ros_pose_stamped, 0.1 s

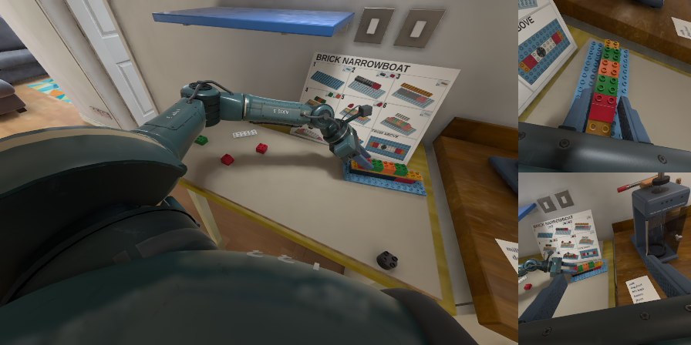R 346 -274 387, 87 33 -38, 34 -94 -5, 110. L 590 60 66, 35 -74 -58, -90 -43 0, 38. Base. Head 41 47. Camera 89 52 422, 51 45 -73, 66 -75 0
right_pose: {position: {x: 0.3462, y: -0.2738, z: 0.3873}, orientation: {x: -0.819, y: -0.128, z: -0.547, w: 0.116}}
right_gripper: {position: 0.1100}
left_pose: {position: {x: 0.5902, y: 0.0596, z: 0.0662}, orientation: {x: 0.751, y: -0.472, z: 0.390, w: 0.245}}
left_gripper: {position: 0.0381}
base: {forward: 0.0000, left: 0.0000, turn_left: 0.000}
head: {pan: 0.719, tilt: 0.818}

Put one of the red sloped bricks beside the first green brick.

right_pose: {position: {x: 0.3463, y: -0.2737, z: 0.3875}, orientation: {x: -0.819, y: -0.128, z: -0.547, w: 0.116}}
left_pose: {position: {x: 0.5904, y: 0.0594, z: 0.0664}, orientation: {x: 0.751, y: -0.473, z: 0.390, w: 0.245}}
left_gripper: {position: 0.0461}
base: {forward: -0.0002, left: 0.0001, turn_left: 0.000}
head: {pan: 0.716, tilt: 0.818}
